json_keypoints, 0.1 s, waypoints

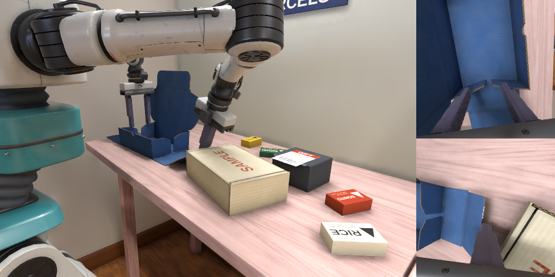R 428 -250 847, 7 36 -93, -19 -91 -37, 0. L 509 128 884, 2 -1 -100, -98 20 -2, 66. Base. Camera -207 -701 1110, 80 54 -27, 56 -83 1
{"right": {"points": [419.6, -293.6, 958.0, 430.2, -240.8, 850.3, 426.5, -259.0, 842.9]}, "left": {"points": [507.2, 129.2, 1003.5, 467.5, 136.7, 882.7, 551.3, 119.4, 884.4]}, "base": [0.0, 0.0, 0.000]}

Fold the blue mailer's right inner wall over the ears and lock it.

{"right": {"points": [433.8, -232.7, 986.5, 445.6, -174.4, 881.8, 441.9, -192.4, 873.3]}, "left": {"points": [510.3, 130.3, 990.0, 467.9, 138.5, 870.1, 552.2, 121.2, 870.0]}}
